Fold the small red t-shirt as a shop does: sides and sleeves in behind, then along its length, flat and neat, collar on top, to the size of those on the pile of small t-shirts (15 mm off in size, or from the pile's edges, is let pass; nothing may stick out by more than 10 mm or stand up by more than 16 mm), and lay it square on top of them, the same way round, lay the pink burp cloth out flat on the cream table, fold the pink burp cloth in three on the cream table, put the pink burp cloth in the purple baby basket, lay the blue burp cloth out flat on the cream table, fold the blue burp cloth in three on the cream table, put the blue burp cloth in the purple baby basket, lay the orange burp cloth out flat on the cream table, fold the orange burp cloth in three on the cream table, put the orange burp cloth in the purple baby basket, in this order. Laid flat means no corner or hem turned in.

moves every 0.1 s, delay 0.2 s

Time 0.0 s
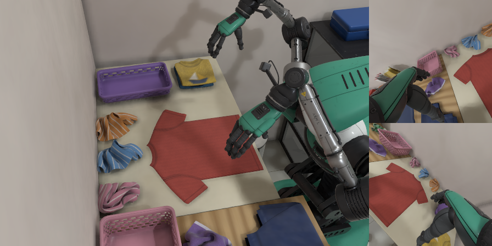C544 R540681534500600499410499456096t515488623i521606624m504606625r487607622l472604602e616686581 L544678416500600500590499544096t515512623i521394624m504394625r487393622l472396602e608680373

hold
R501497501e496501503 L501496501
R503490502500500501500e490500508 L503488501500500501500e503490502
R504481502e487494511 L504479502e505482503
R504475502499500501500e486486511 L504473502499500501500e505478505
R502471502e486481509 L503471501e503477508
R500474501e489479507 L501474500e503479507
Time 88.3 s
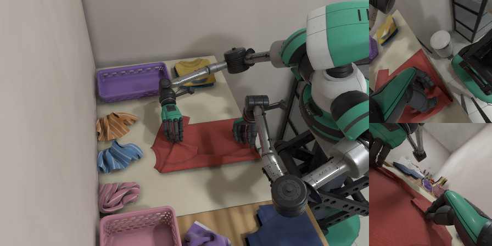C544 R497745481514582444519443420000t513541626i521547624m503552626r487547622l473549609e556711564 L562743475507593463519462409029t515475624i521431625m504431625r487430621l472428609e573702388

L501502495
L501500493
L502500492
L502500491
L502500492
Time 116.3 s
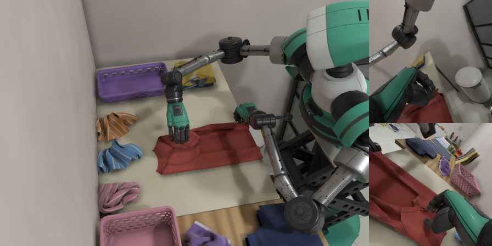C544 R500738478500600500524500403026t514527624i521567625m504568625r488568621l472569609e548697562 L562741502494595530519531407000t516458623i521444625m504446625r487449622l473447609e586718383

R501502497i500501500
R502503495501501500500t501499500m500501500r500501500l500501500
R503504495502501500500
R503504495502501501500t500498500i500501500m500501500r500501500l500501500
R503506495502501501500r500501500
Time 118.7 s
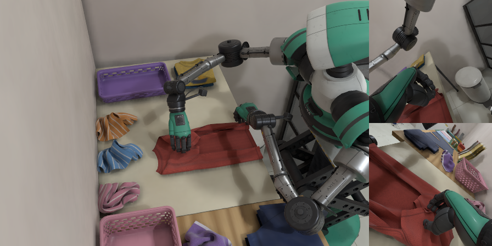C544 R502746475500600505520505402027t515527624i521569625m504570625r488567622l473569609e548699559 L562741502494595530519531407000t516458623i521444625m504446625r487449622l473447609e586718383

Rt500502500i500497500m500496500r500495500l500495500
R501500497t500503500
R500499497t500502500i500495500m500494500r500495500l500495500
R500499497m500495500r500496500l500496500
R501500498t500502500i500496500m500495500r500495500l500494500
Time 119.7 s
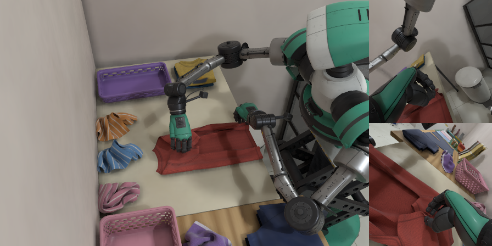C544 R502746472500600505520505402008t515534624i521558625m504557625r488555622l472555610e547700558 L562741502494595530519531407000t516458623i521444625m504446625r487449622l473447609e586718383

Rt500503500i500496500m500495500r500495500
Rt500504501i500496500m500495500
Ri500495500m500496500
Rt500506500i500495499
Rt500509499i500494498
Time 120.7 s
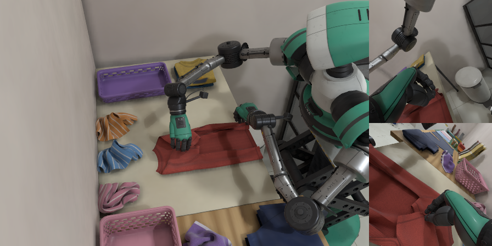C544 R503746472500600505521505402000t515538626i522552626m504549627r488547622l472549610e547700558 L562741502494595530519531407000t516458623i521444625m504446625r487449622l473447609e586718383

Rt502520493
hold
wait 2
R500497499502501500500
R499494498504501501500e496492497
R499493496505502501500e495490495
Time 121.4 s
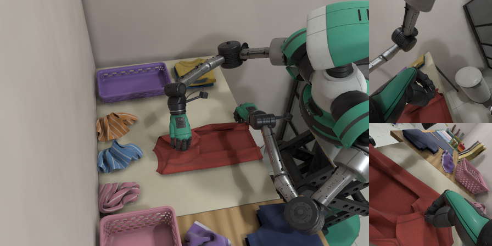C544 R503746472500600505520505402000t514537626i521550625m504548626r488547622l472549610e547700558 L562741502494595530519531407000t516458623i521444625m504446625r487449622l473447609e586718383

R499493495505502501500
R499494494506502501500
R499496493506502501500
R499497491506502501500
R500498491506502501500
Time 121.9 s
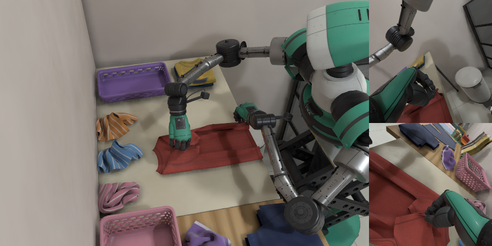C544 R502743470498599515517515403000t514537626i521550625m504548626r488547622l472549610e545696554 L562741502494595530519531407000t516458623i521444625m504446625r487449622l473447609e586718383

R500498491505502501500
R499499492504501501500
R500499495
hold
hold
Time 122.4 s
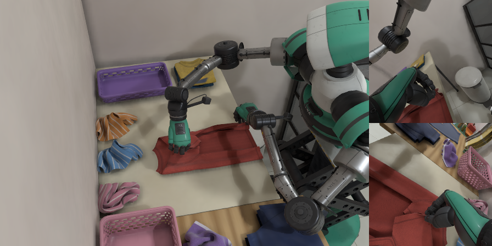C544 R501742466497597524514524404000t514537626i521550625m504548626r488547622l472549610e542694548 L562741502494595530519531407000t516458623i521444625m504446625r487449622l473447609e586718383

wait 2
R500500498502501500500 L501500498501500501500
R500500497503501500500 L501500496503500501500
R501500496503501500500 L502500495504500501500
R501500496504501500500 L502500496505500501500
R501500496504501500500 L501500495505500501500
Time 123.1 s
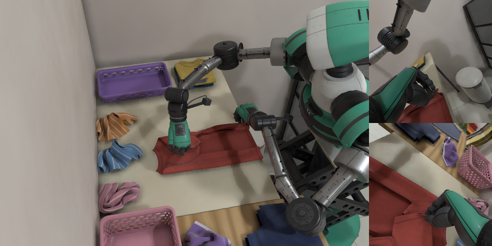C544 R501742465497597526513526404000t514537626i521550625m504548626r488547622l472549610e542693546 L562741501493594532519533408000t516458623i521444625m504446625r487449622l473447609e587718382

R500500496504501501500 L501501495505500501500
R500500496505501501500 L502501494506500501500
R501500495505501501500 L502501494506500501500
R501500495505501500500 L502501494506500501500
R501501495505501500500 L502502494506500501500
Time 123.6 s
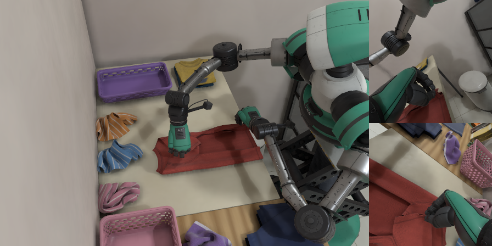C544 R501742464497594533511533406000t514537626i521550625m504548626r488547622l472549610e541692542 L563741499491591541518542411000t516458623i521444625m504446625r487449622l473447609e593719377

R500501495505501501500 L502502494507500501500
R500500495505501501500 L502503494507500501500
R500500496505501500500 L501503494506500501500
R501501496504501500500 L501504494505500501500
R501502497504501500500 L502504495505501501500
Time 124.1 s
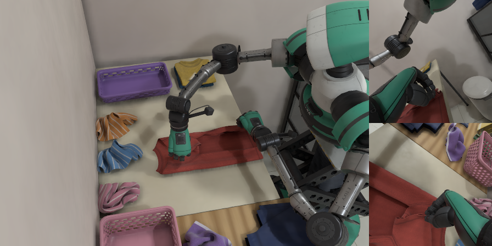C544 R502742461496591542508542410000t514537626i521550625m504548626r488547622l472549610e540690536 L564742496489585551517553417000t516458623i521444625m504446625r487449622l473447609e599719372

R500502497504501501500 L501504495505500501500
R500501497503501501500 L501504496504500500500
R501501497503501500500 L501504496503500500500
L500502498502500501500
R500500500
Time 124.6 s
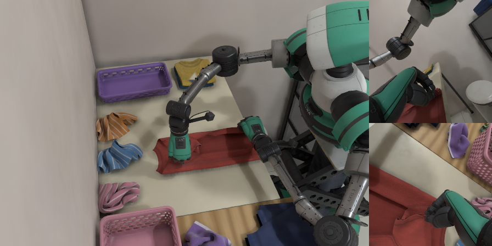C544 R502743460497587548506549413000t514537626i521550625m504548626r488547622l472549610e539690531 L564744493488580559516560422000t516458623i521444625m504446625r487449622l473447609e603717368

hold
L501499500
hold
hold
hold
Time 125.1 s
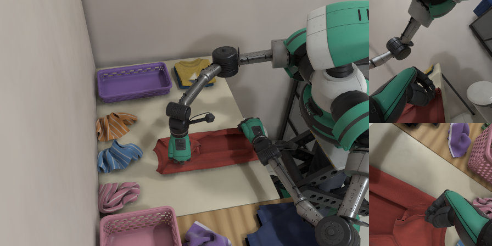C544 R502743460497587550506550414000t514537626i521550625m504548626r488547622l472549610e539689530 L565744493487579560516562423000t516458623i521444625m504446625r487449622l473447609e603716367

R500497501500499500500 L500497499499500500500
R500495501 L501494497498500499500t500497499i500503499m500500499r500498500l500498500
R500493501500499500500 L501492495496500499500t500507501i500496500m500493500r500492500l500494500
R500492502500499500500 L502492495495500499500i500497501m500495501
R500492503500498500500 L502492496495500499500t499513502i500491501m500491501r501493499l500492500
R500492503 L501492497494500499500t499514501i500489500m500490501r500492499l500488500
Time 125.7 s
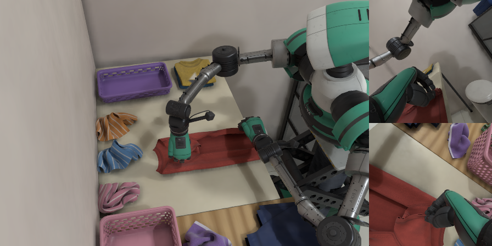C544 R502741460496587550507550414000t514537626i521550625m504548626r488547622l472549610e539689530 L565742491488581557516558420003t516460623i521443625m504442624r487444622l473443609e603715366

R500491502500498500500 L501492497493500499500r500491500
R500490502 L501492497493500499500t500506500i500495500r500491501l500492500
R500490503500499500500 L501493498493500498500
R499491503500499500500 L501493498494500498500
R499492503500498500500 L500494498494500499500
